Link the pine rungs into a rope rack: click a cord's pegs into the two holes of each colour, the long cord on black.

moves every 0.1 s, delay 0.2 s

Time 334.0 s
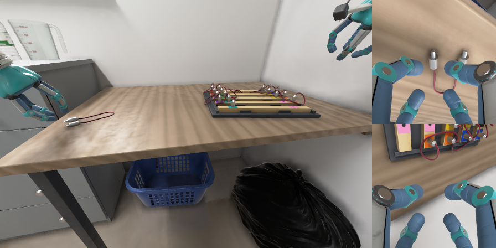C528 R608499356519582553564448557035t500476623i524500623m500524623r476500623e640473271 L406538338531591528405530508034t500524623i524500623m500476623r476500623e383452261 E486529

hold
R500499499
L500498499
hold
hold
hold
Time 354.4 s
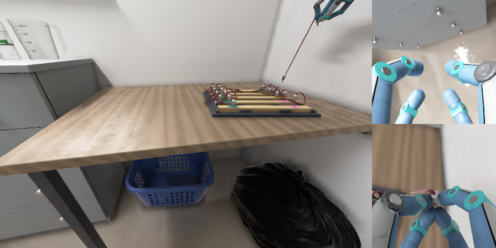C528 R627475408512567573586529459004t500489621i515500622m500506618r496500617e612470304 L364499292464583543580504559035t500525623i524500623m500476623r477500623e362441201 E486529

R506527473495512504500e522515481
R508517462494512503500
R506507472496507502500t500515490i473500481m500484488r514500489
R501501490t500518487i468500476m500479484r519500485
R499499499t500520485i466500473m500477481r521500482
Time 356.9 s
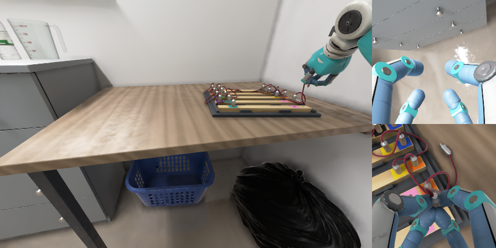C528 R602523367532570564539552424003t500490620i515500622m500506617r497500616e604531280 L364499292464583543580504559035t500525623i524500623m500476623r477500623e362441201 E486529

R491505501e482506499
hold
R500499499500500501500
hold
hold
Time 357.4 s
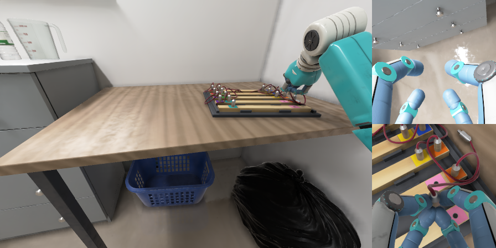C528 R592529369533569565536554424004t500489621i515500622m500507618r496500617e588538280 L364499292464583543580504559035t500525623i524500623m500476623r477500623e362441201 E486529

R506503509e491501503
R512508519e482501506
R512512520501500501500e481501505
R509513515e485501502
R505511508t500515490i473500481m500483488r514500489e488502500
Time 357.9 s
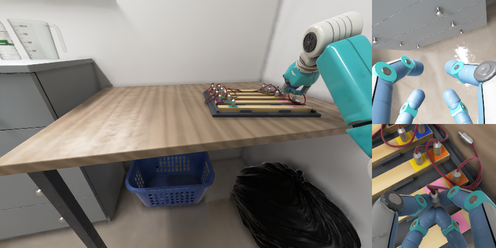C528 R595531374532569564535554424004t500489621i515500622m500507618r496500617e582538282 L364499292464583543580504559035t500525623i524500623m500476623r477500623e362441201 E486529

R502507502e490503498
R500504500t500513492i476500484m500486490r511500491e491503498
R500503499e491502498
R500503499e491502498
R500504499e491502498
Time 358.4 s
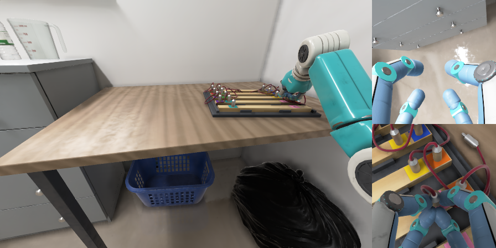C528 R597537377532569565535555424004t500489620i515500622m500506618r496500617e577539282 L364499292464583543580504559035t500525623i524500623m500476623r477500623e362441201 E486529

R500504499e491502498
R500504499e492502499
Re495501499
Rt500517488i471500478m500481486r516500487
R501501500t500520485i467500473m500477481r520500482
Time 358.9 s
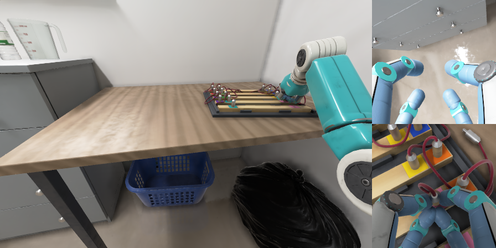C528 R597539377532569565535555425004t500489621i515500622m500506618r496500617e573540281 L364499292464583543580504559035t500525623i524500623m500476623r477500623e362441201 E486529

Rt500523482i463500468m500473476r524500478
R501502499t500527477i459500459m500469469r528500470
R501505499t500529473i458500453m500467464r530500465
R501509499e493502497
R501511499e489503497
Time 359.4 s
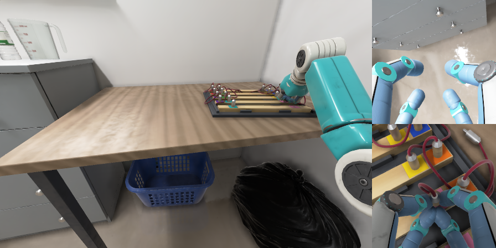C528 R597539378532568566535556425003t500490620i515500622m500506617r497500616e572540281 L364499292464583543580504559035t500525623i524500623m500476623r477500623e362441201 E486529

R501511498e491503497
R501512498e495502497
R501512499
hold
R501510498
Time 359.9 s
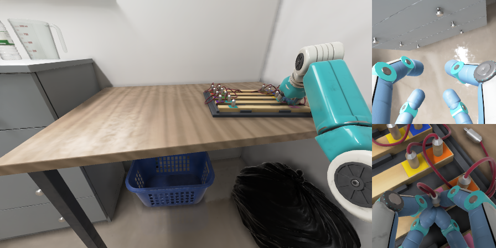C528 R597541378532567567536557426002t500490620i515500621m500506617r497500616e569541280 L364499292464583543580504559035t500525623i524500623m500476623r477500623e362441201 E486529

R501506498
R501502498
R501501498
hold
hold
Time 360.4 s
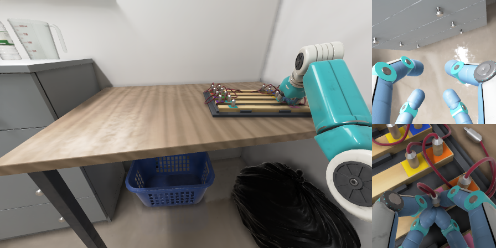C528 R597541378532568566536556425002t500490620i514500621m500506617r497500616e568540281 L364499292464583543580504559035t500525623i524500623m500476623r477500623e362441201 E486529

R501501499t500516489i472500481m500480485r518500485
R501500499t500500499i499500500m500499500r501500500
R501499499t500499500i501500500m500501500r499500500
Rt500498500i502500500m500501500r498500500
R500497500t500497500i502500499m500501499r497500499
